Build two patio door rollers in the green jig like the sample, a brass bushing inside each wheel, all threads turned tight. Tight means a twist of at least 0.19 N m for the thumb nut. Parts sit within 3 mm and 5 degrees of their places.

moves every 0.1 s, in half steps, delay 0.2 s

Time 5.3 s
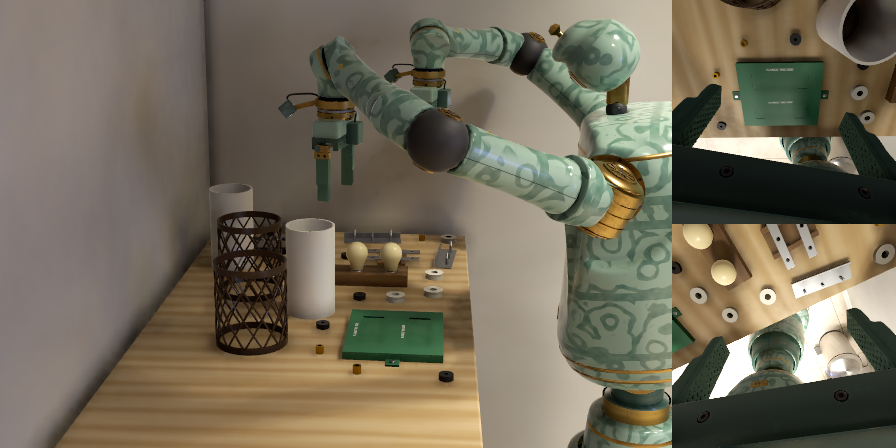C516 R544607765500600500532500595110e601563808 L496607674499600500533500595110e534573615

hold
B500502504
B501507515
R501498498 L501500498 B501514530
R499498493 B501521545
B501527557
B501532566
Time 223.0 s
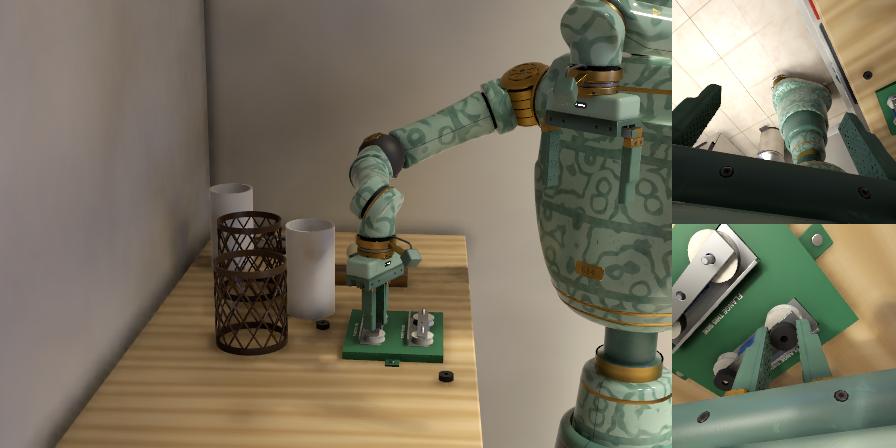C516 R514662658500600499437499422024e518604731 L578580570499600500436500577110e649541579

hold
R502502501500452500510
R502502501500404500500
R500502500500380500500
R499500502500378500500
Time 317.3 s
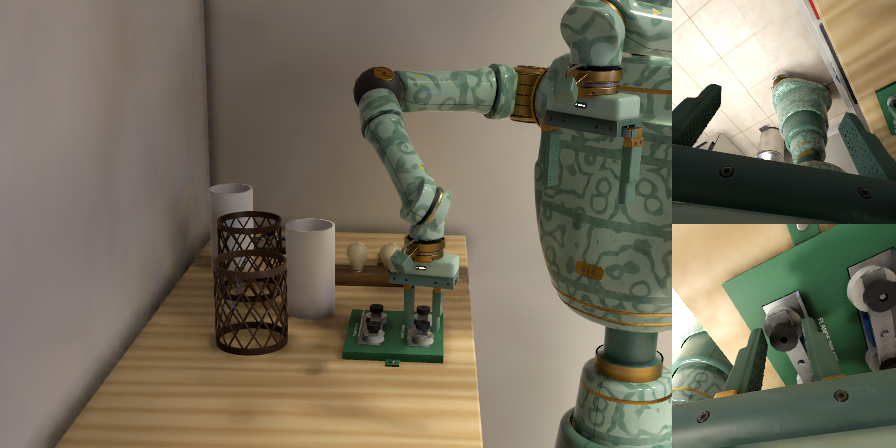C516 R534663657500600500412500547024e516572716 L578580570499600500436500577110e649541579

R502502501500622500500
R502502501500622500493
R502502501500622500504
R502502501500624500500
R502502501500624500500
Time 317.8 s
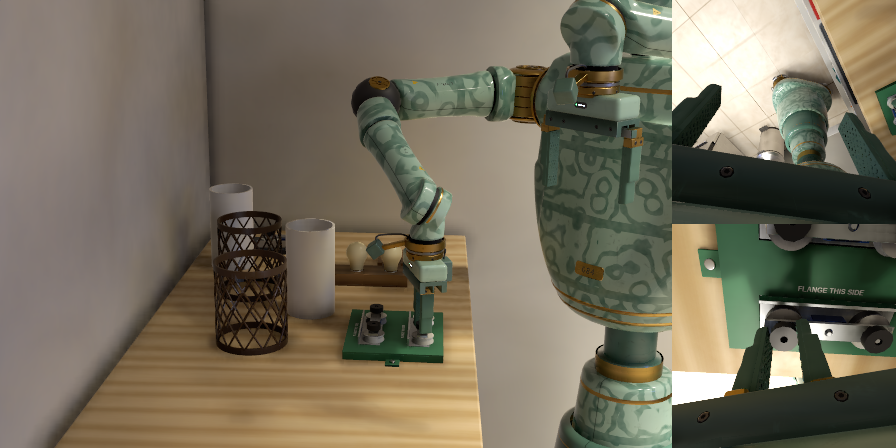C516 R534663657500600500501500600024e515577719 L578580570499600500436500577110e649541579

R502502501500624500500
R502502501500622500500
R500502500500622500500
R500502500500622500500
R500502500499624502500
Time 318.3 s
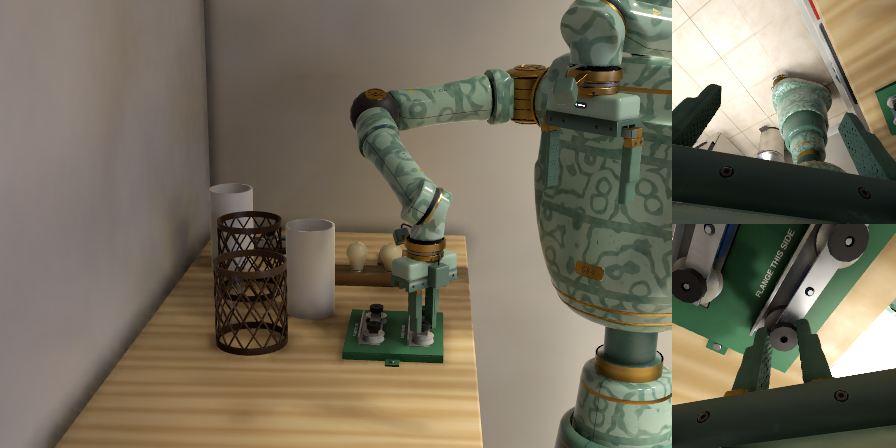C516 R534663657500600500590500544024e515583722 L578580570499600500436500577110e649541579

R502502501499622502500
R502504501500622500500
R502504501500624500500
R502504501500624500500
R502504501500622500500
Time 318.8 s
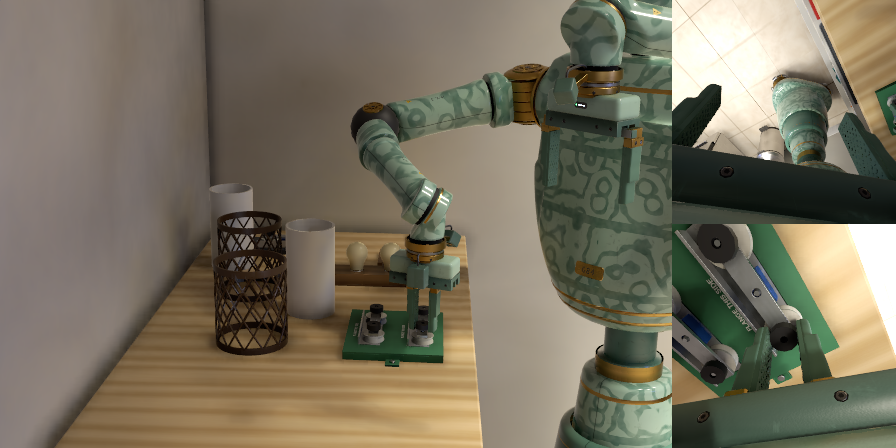C516 R534663657500600500573500431024e515591724 L578580570499600500436500577110e649541579

R502504501500622500500
R502504501500622500500
R502504501500618500500
R502504501500590500500
R502504501500560500500
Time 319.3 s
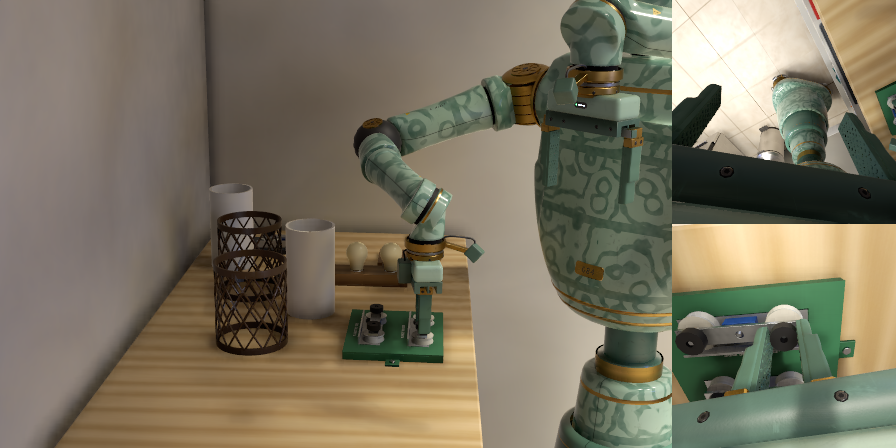C516 R534663657500600500483500401024e517599726 L578580570499600500436500577110e649541579

R501504503500546500500
R501504503500542500500
R501504503500540500500
R502504501500546500500
R502504501500572500500
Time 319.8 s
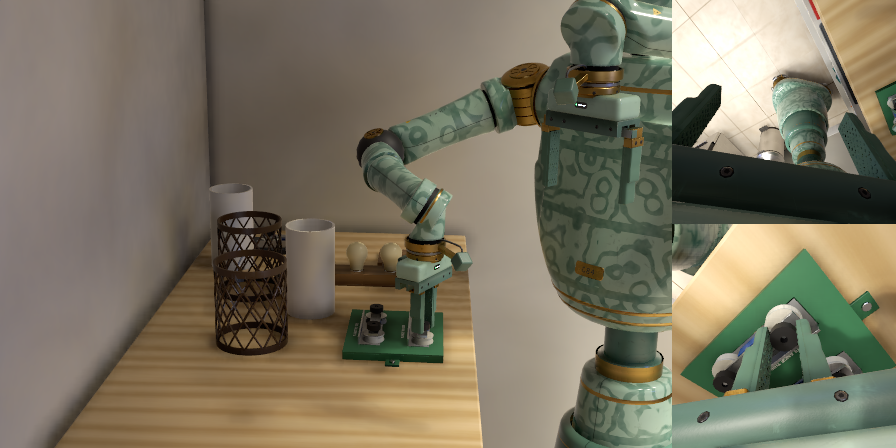C516 R534663657500600500434500425024e518602727 L578580569499600500436500577110e649541579

R502504501500602500500
R502504501500618500500
R502504501500614500500
R501504503500574500500
R501504503500522500510
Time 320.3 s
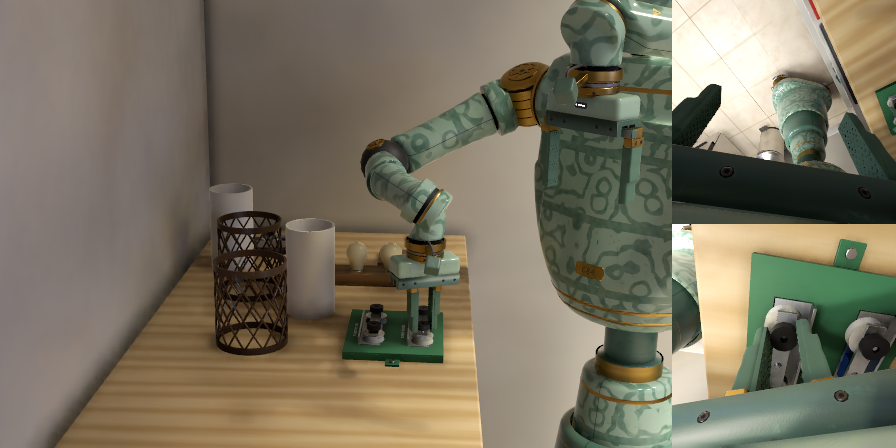C516 R534663657500600500400500492024e521609728 L578580570499600500436500577110e649541579

R502502501500458500500
R502502501500406500500
R500496500500382500500
R500496500500378500500
R502496501501378498500
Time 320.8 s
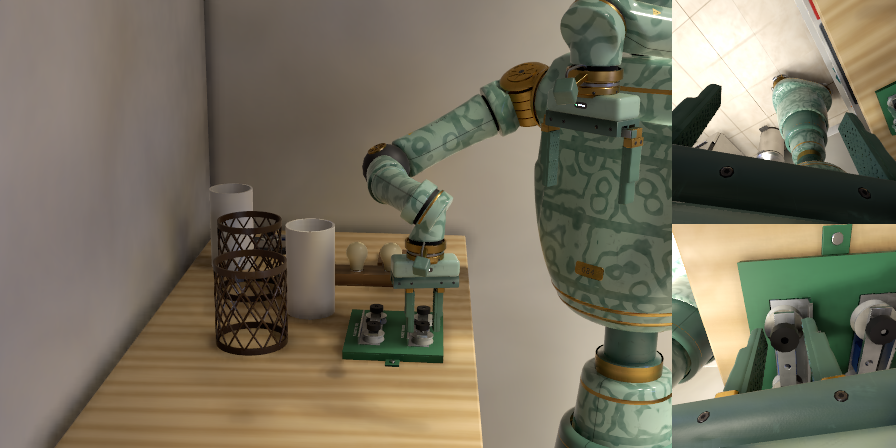C516 R534664657500600500404500471034e519606728 L578580570499600500436500577110e649541579

R502498501501378498500
R500498500500378500500
R500498500500378500500
R500498500500378500500
R500498500500378500500
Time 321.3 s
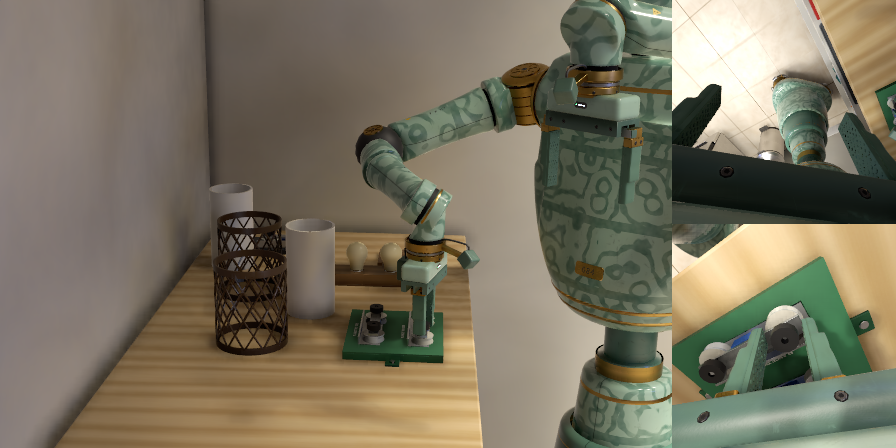C516 R534663657500600500483500401034e517597726 L578580570499600500436500577110e649541579

R500498500500378500500
R502498501500378500500
R502500501501378498500
R502500501501378498500
R500498500500378500500
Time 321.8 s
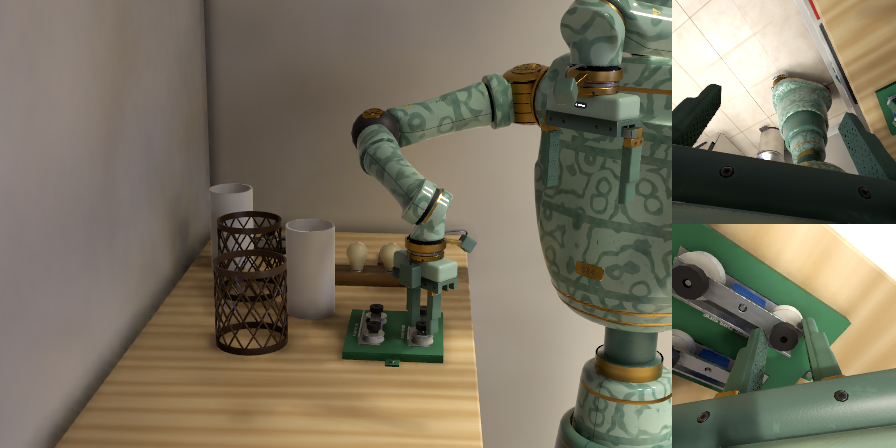C516 R534663657500600500586500449034e515589724 L578580570499600500436500577110e649541579

R500498500500378500500
R499498502500378500500
R499500502500378500500
R502500501501378498500
R502498501501378498500
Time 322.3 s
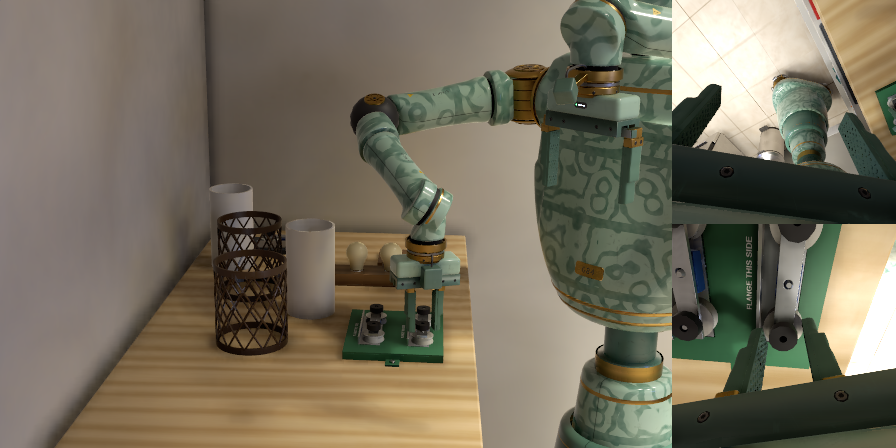C516 R534663657499600500584501554034e515582721 L578580570499600500436500577110e649541579

R500498500500378500500
R500498500500378500500
R500498500500376500500
R500498500500378500500
R502500501500378500500
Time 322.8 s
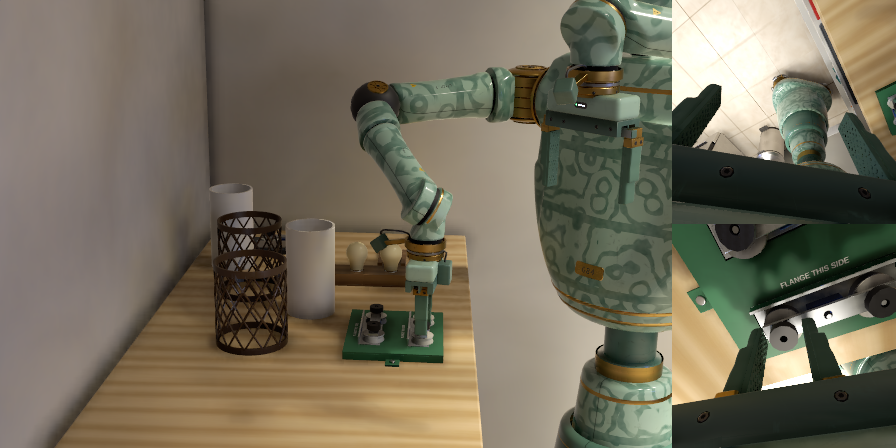C516 R534663657500600500501500600034e515576718 L578580570499600500436500577110e649541579

R502500501500378500500
R500498500502378501500
R500498500502386501500
R500498500500426500500
hold
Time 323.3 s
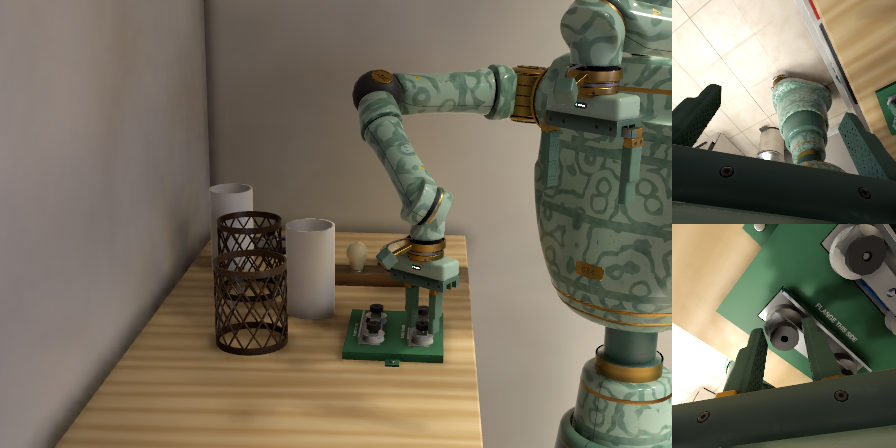C516 R534663657500600500408500538034e516570715 L578580570499600500436500577110e649541579

R501500503500496500500
hold
R500500500500508500484
R500500500500550500500
R502500501500594500500
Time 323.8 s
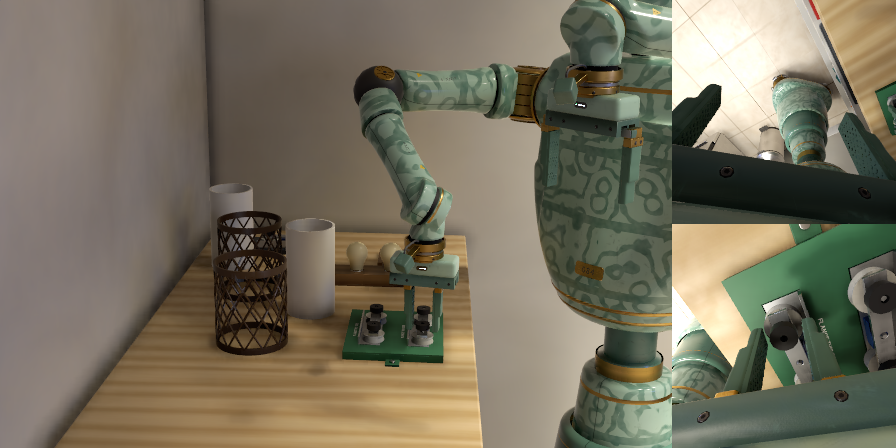C516 R534663657500600500404500527033e516570715 L578580570499600500436500577110e649541579

R502500501500616500500
R502500501500622500493
R500500500500624500504
R502500501500622500500
R502502501500622500500
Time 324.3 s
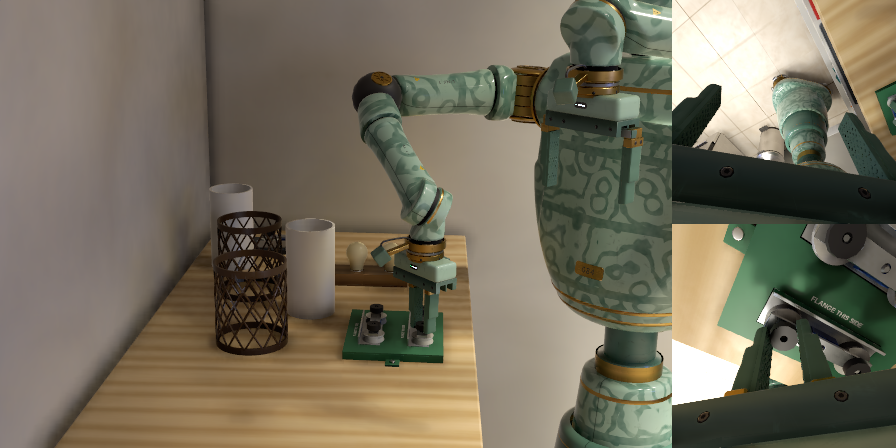C516 R534663657500600500459500591024e515574718 L578580570499600500436500577110e649541579

R502502501500622500500
R502502501500624500500
R502502501500622500500
R501502503500622500500
R501502503500622500500
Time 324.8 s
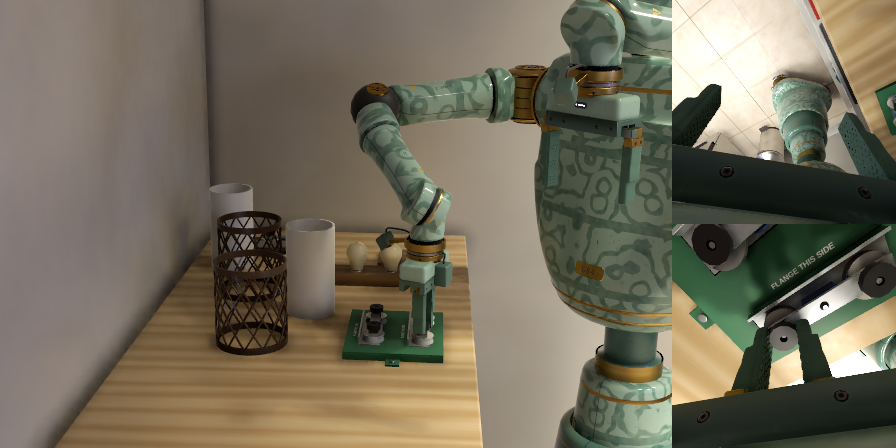C516 R534663657500600500563500578024e515580720 L578580570499600500436500577110e649541579

R502502501500622500500
R502502501500622500500
R502502501500622500500
R501502503500622500500
R501502503500622500500
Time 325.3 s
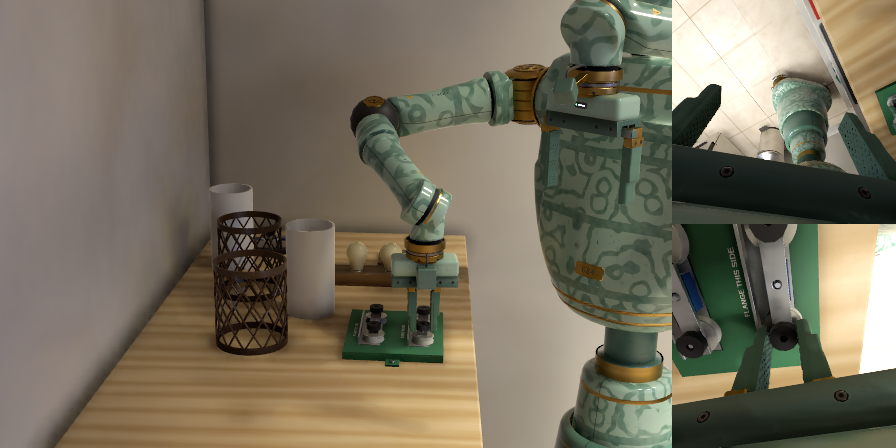C516 R534663657500600500598500479024e515587723 L578580570499600500436500577110e649541579

R502502501502622501500
R502502501502622501500
R502502501500622500500
R502502501500622500500
R502502501500624500500
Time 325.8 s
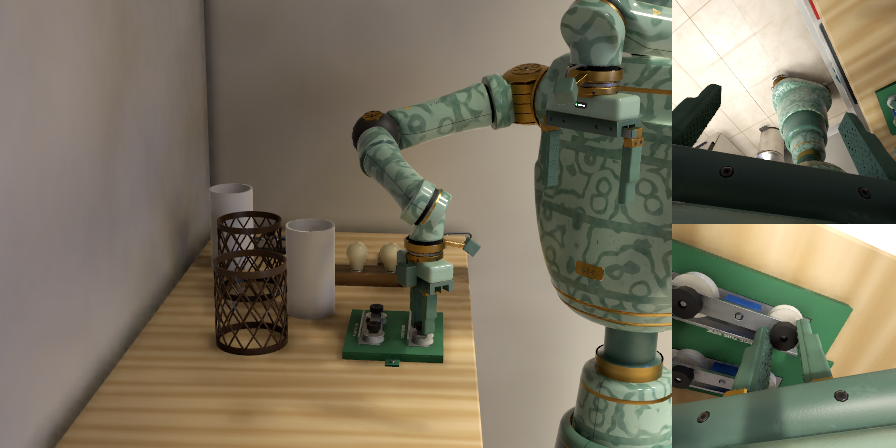C516 R534663657500600500526500403024e516595726 L578580570499600500436500577110e649541579

R504502502500624500500
R504502502500622500500
R502502501502622501500
R502502501500622500500
R502502501500622500500
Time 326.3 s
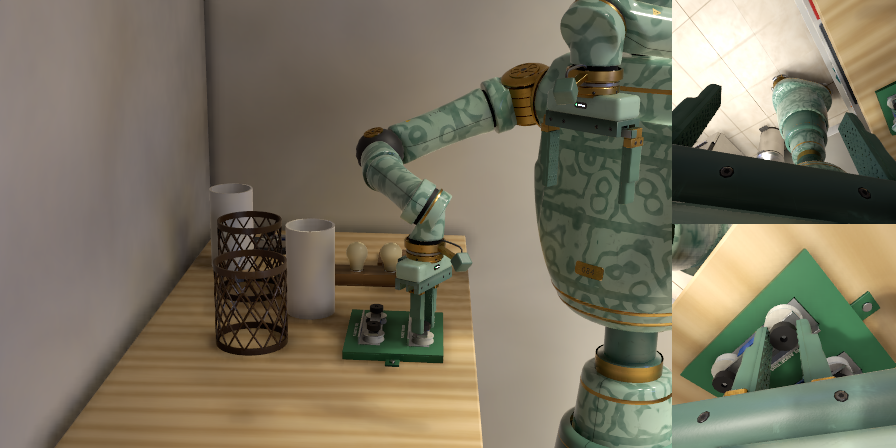C516 R534663657500600500419500442024e518604727 L578580570499600500436500577110e649541579

R502502501500614500500
R502502501500574500500
R502502501500522500510
R502502501500456500500
R502500501500406500500
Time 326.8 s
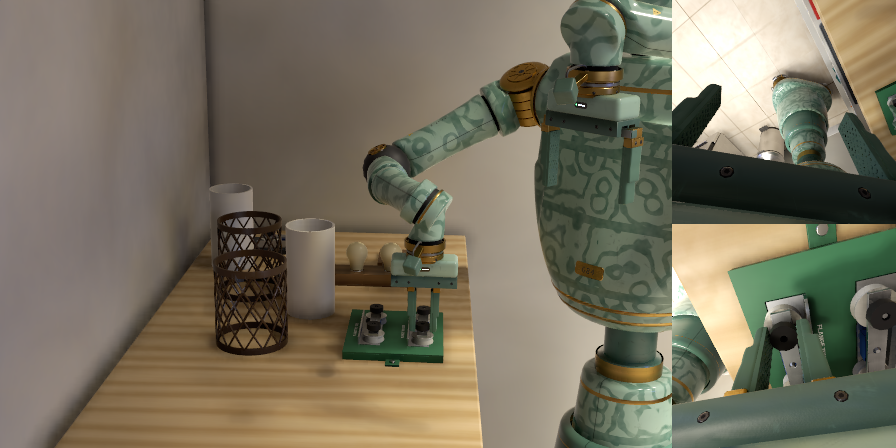C516 R534664657500600500401500513034e521610728 L578580570499600500436500577110e649541579

R502496501500382500500
R502496501501378498500
R500496500501376498500
R500498500500376500500
R500498500500378500500
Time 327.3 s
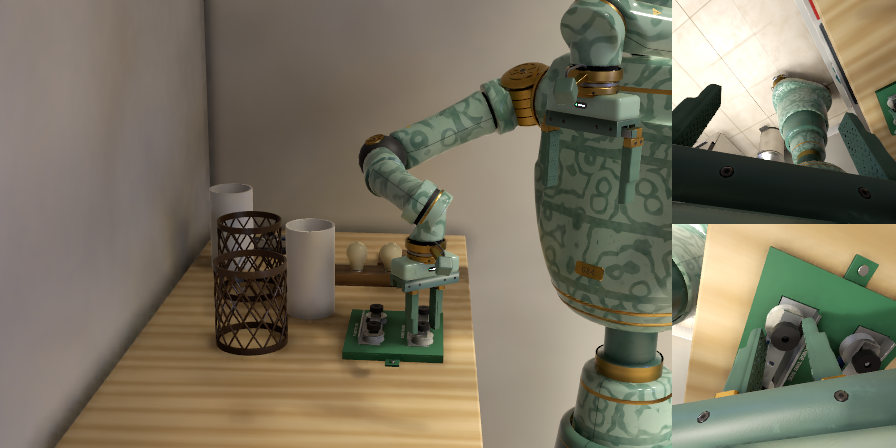C516 R534663657500600500434500425034e518602727 L578580570499600500436500577110e649541579

R500498500500378500500
R500498500500378500500
R502500501501378498500
R502500501501378498500
R500498500500378500500
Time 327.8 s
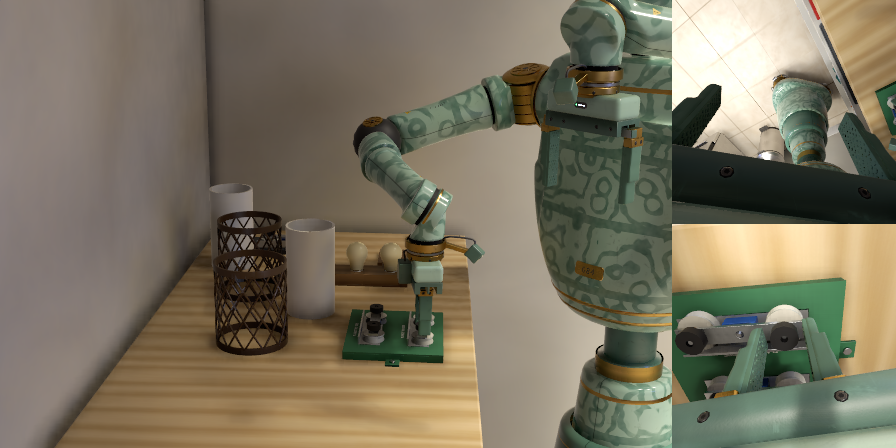C516 R534663657500600500527500404034e516593725 L578580570499600500436500577110e649541579

R500498500498378499500
R500498500500380500500
R502498501500378500500
R502498501500378500500
R500498500501378498500
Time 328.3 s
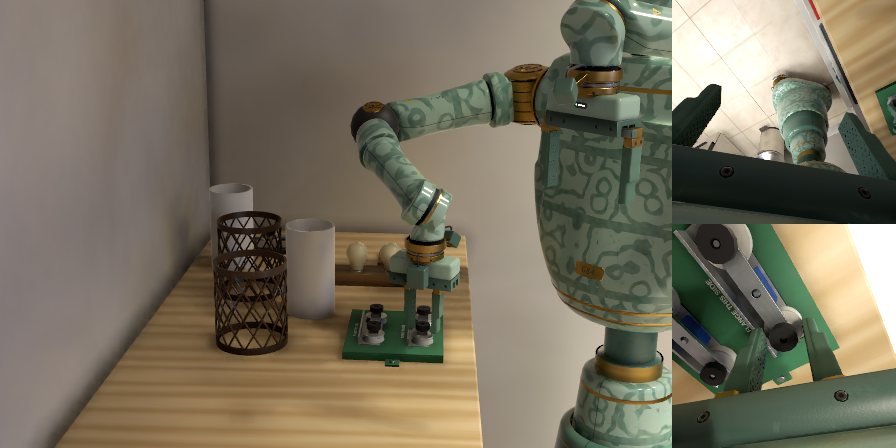C516 R534663657500600500598500479034e515586722 L578580570499600500436500577110e649541579

R500498500501378498500
R500500500500378500500
R501500503500378500500
R499498502500378500500
R500498500500378500500
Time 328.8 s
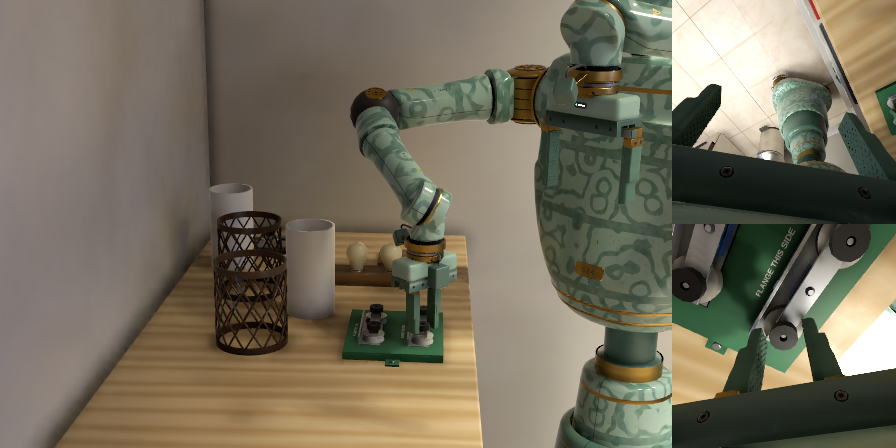C516 R534664657500600500554500584034e515579720 L578580570499600500436500577110e649541579

R502500501500378500500
R502498501500378500500
R500498500500378500500
R500498500502376501500
R500500500502378501500
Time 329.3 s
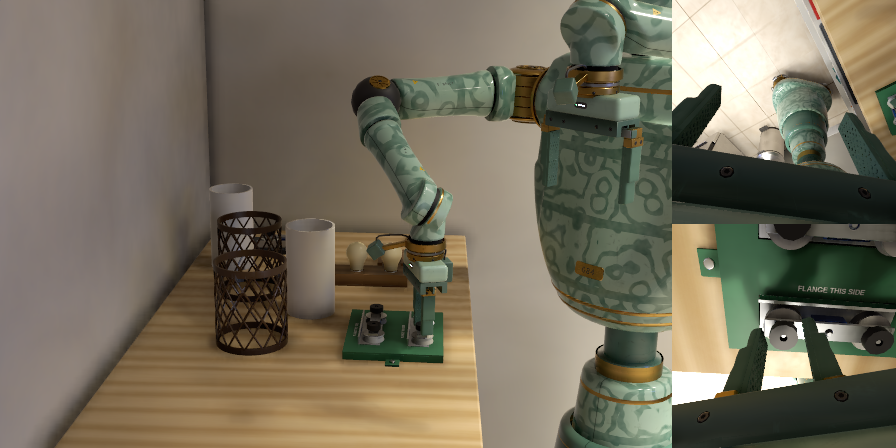C516 R534663657500600499449500586034e515573717 L578580570499600500436500577110e649541579

R502500501501386498500
R500498500500426500500
hold
R502498501500496500500
hold
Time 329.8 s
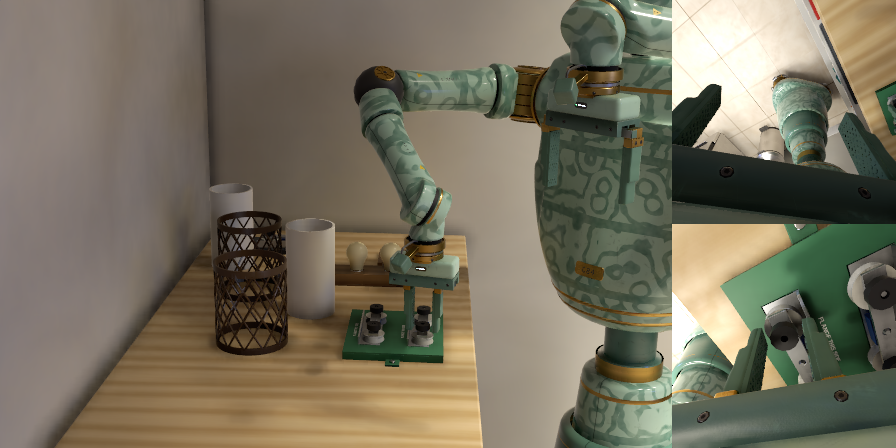C516 R534663657500600500404500527034e516570715 L578580570499600500436500577110e649541579

hold
R500500500500550500483
R500500500500598500500
R499502502500620500500
R501502503500622500500
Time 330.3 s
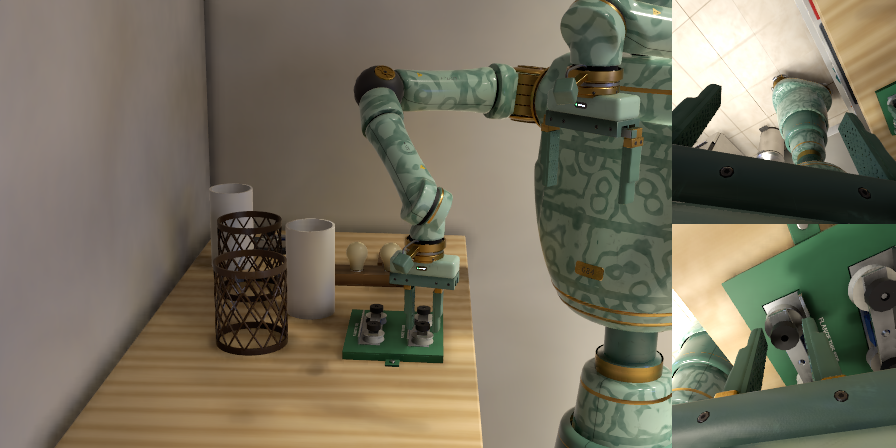C516 R534663657500600500412500548023e516571716 L578580570499600500436500577110e649541579

R501502503500622500500
R501502503500622500500
R501502503500624500500
R502502501500624500500
R502502501500622500500
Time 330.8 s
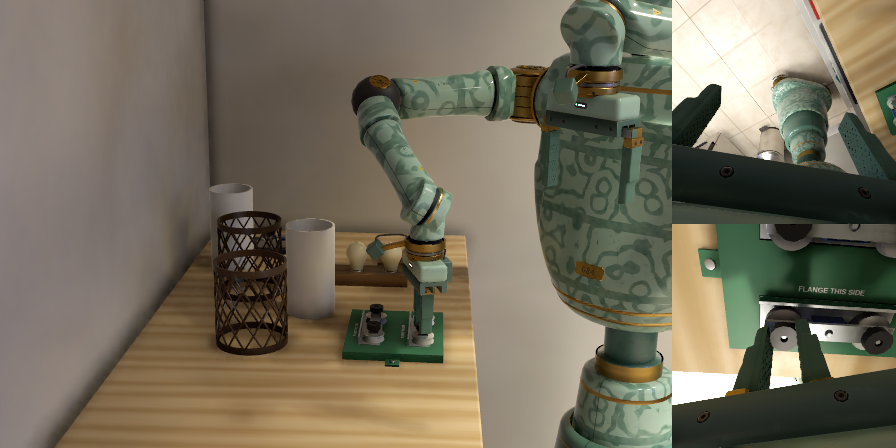C516 R534663657500600500513500599023e515576719 L578580570499600500436500577110e649541579

R502502501500622500500
R502502501500622500500
R502502501500622500500
R500502500500622500500
R500502500500622500500
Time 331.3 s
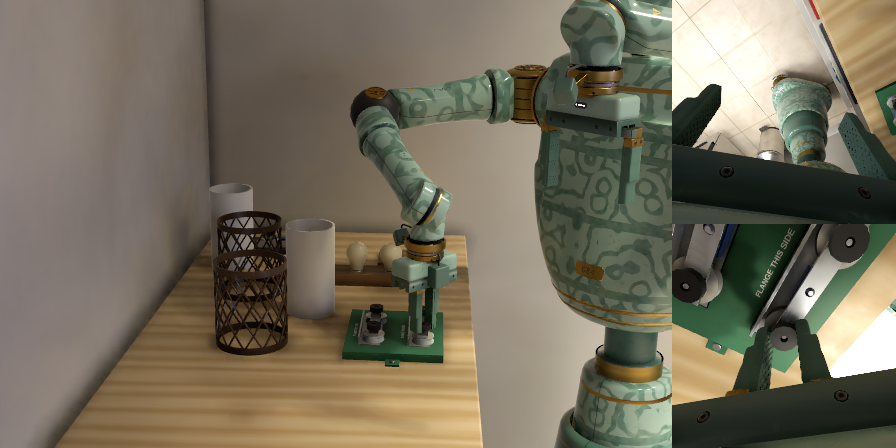C516 R534663657500600500590500544023e515583721 L578580570499600500436500577110e649541579

R500502500500622500500
R501502503500622500500
R501502503500622500500
R502502501502624501500
R502502501500622500500
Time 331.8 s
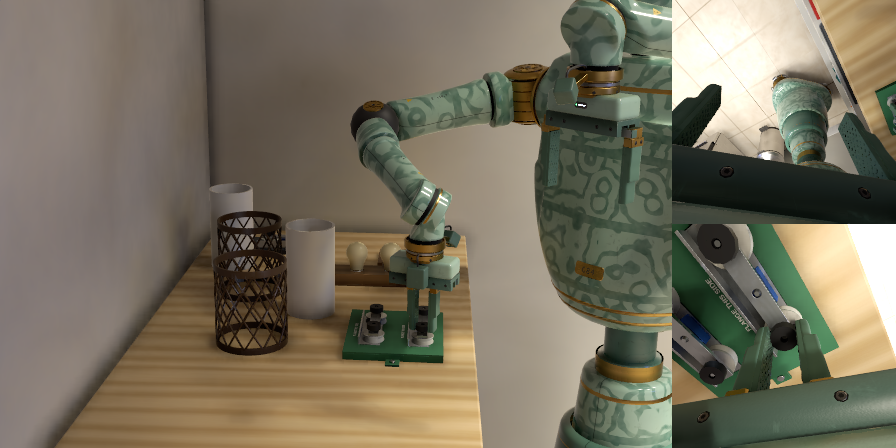C516 R534663657500600500580500440023e515590724 L578580570499600500436500577110e649541579

R502502501500622500500
R501504503500622500500
R502504501500622500500
R502504501500622500500
R501504503500622500500
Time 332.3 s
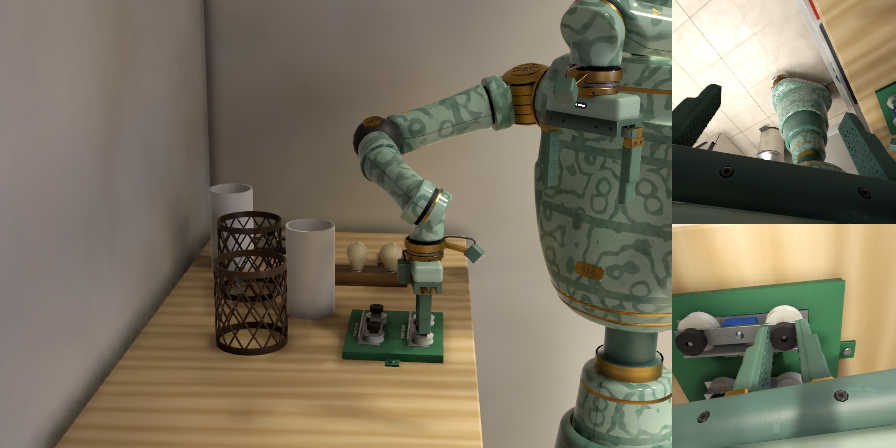C516 R534663657500600500472500404023e517598726 L578580570499600500436500577110e649541579

R501504503500622500500
R501504503500622500500
R501504503500624500500
R503504503500616500500
R503504503500574500500
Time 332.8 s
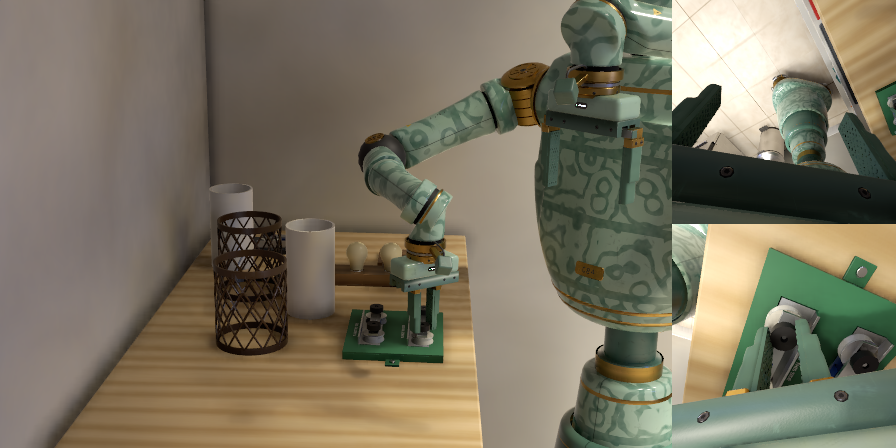C516 R534663656500600500404500471023e520607728 L578580569499600500436500577110e649541579

R503504503500522500511
R501502503502456501500
R500498500500406500500
R500496500501382498500
R502496501501376498500
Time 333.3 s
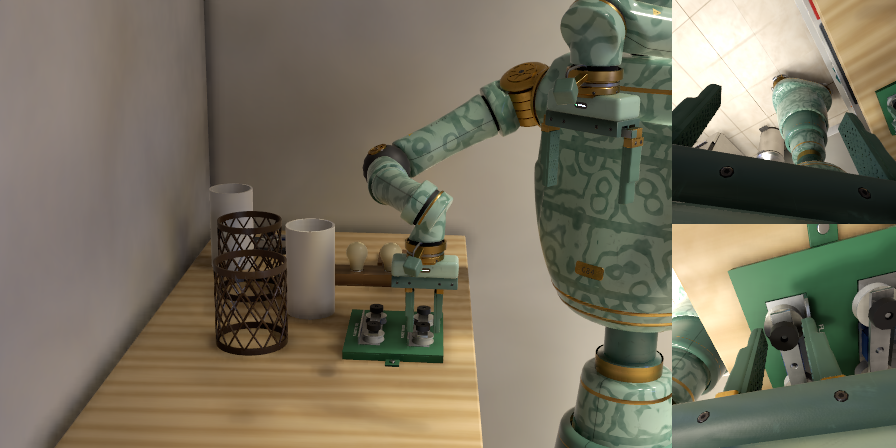C516 R534664657500600500402500482034e520607728 L578580570499600500436500577110e648541579

R500498500500376500500
R500498500500378500500
R500498500500378500500
R500498500500378500500
R502498501500378500500
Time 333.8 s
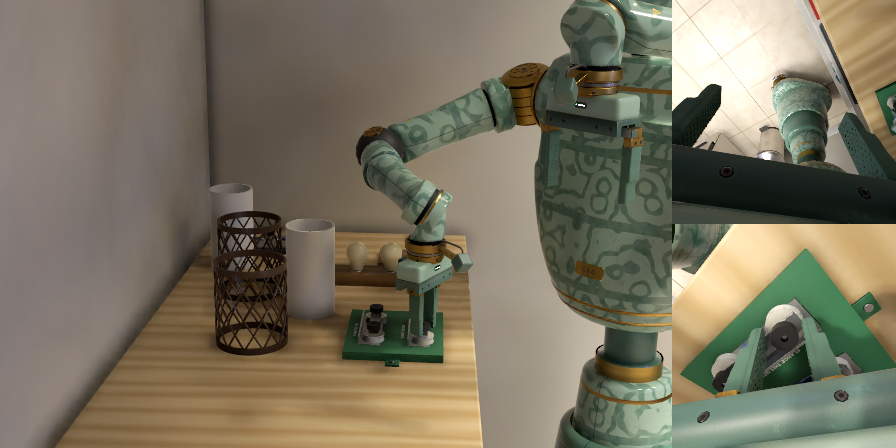C516 R534664657500600500462500408034e517598726 L578580570499600500436500577110e649541579

R502498501501378498500
R500500500501378498500
R500500500500378500500
R500498500500378500500
R502498501500378500500
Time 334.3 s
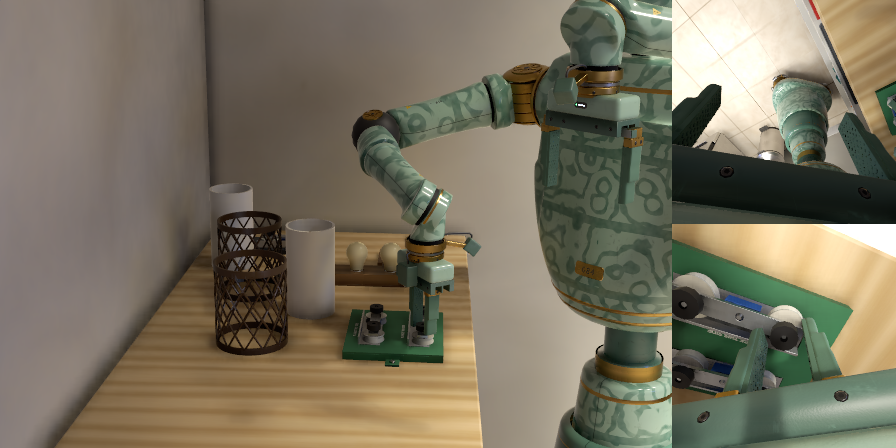C516 R534664657500600500565500424034e515590724 L578580570499600500436500577110e649541579

R500498500501378498500
R499498502501378498500
R499498502500378500500
R502498501500378500500
R502498501501378498500
